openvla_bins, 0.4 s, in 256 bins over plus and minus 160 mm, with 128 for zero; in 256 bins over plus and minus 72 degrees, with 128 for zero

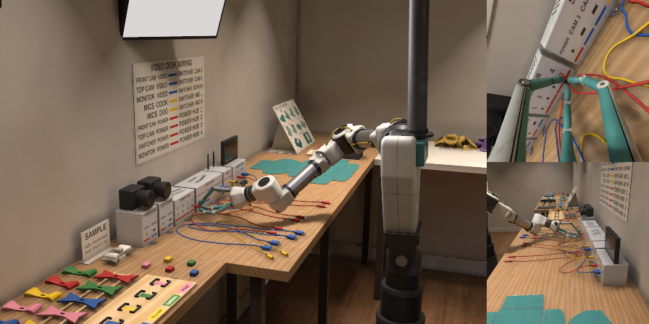R -156 175 2298, -85 27 45, 33 94 6, 6, tips 0 -15 201, 6 2 200, -6 2 199. Base. Camera 717, 0 -98 -22

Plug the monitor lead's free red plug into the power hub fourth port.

126 126 129 128 128 128 0 128 128 128 128 128 128 128 128 128 128 128 128
